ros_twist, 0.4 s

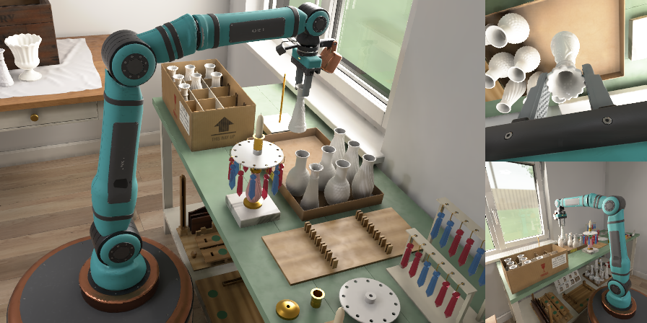R 685 -65 299, 0 -1 -100, 18 98 -1, 41. Base. Camera -269 -1169 962, 47 69 -55, 85 -53 6

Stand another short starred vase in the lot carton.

twist: {linear: {x: -0.135, y: 0.241, z: 0.038}, angular: {x: 0.00, y: 0.00, z: 0.00}}
gripper: {position: 0.031}
cmd_vel: {linear: {x: 0.000, y: 0.000}, angular: {z: 0.000}}
